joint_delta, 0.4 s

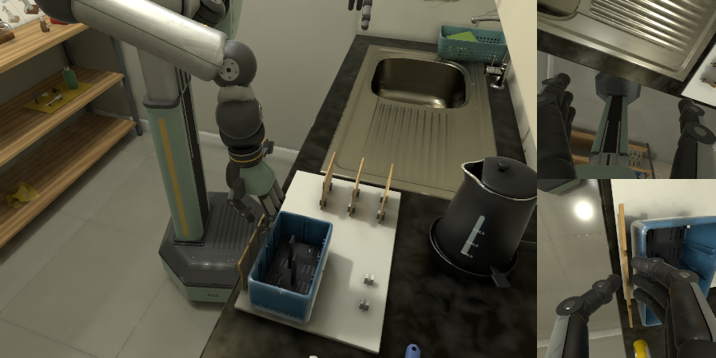R joints 47 125 -65 116 -62 13 106, 247 -627 127, 11 -3 -99, 96 -26 11, 13, tips 0 -16 145, 23 15 146, 0 15 147, -23 15 146. L joints 144 -3 -118 86 -63 56 -91, 482 -61 342, 0 0 -100, 0 -100 0, 126, tips 0 76 145, 23 -74 147, 0 -74 147, -23 -74 147. Torso joints 743. Base. Camera 311 -1156 693, -6 75 -66, 100 7 -1

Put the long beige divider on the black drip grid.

R501492477498519486498499i500501500m500500500r500501500 B500500500
